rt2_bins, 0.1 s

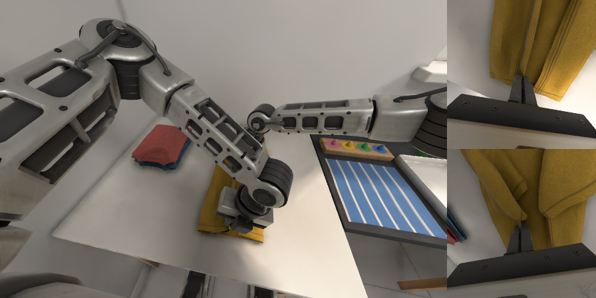R 451 29 30, 0 28 -96, -2 -96 -28, 2. L 265 20 31, 1 28 -96, -2 -96 -28, 4. Base. Camera 120 14 438, 70 12 -70, 17 -99 0

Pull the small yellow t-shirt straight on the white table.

0 128 127 127 130 127 128 255 128 126 127 129 128 128 241 128 128 128
